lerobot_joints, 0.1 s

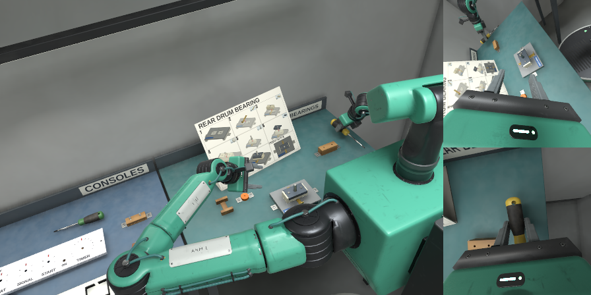R joints 64 57 -78 101 -125 60 45, 668 -324 59, 48 7 -87, 8 -100 -3, 33. L joints 79 80 -84 132 -64 45 -97, 431 204 228, 14 -76 -63, -65 41 -64, 55. Torso joints 681. Base. Camera -304 523 1074, 73 -21 -66, -37 -92 -12
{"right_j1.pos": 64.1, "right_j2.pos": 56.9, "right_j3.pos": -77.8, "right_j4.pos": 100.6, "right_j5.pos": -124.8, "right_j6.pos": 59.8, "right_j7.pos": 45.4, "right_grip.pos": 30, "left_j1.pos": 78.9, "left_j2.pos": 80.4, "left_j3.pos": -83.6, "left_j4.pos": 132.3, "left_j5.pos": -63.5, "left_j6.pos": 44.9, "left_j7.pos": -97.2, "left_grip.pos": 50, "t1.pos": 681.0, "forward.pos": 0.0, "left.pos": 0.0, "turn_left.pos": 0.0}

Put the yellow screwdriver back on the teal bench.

{"right_j1.pos": 63.9, "right_j2.pos": 54.6, "right_j3.pos": -79.1, "right_j4.pos": 95.6, "right_j5.pos": -126.6, "right_j6.pos": 62.1, "right_j7.pos": 47.7, "right_grip.pos": 0, "left_j1.pos": 78.9, "left_j2.pos": 80.5, "left_j3.pos": -83.6, "left_j4.pos": 132.4, "left_j5.pos": -63.5, "left_j6.pos": 45.0, "left_j7.pos": -97.2, "left_grip.pos": 50, "t1.pos": 680.5, "forward.pos": -0.1, "left.pos": 0.0, "turn_left.pos": 0.0}
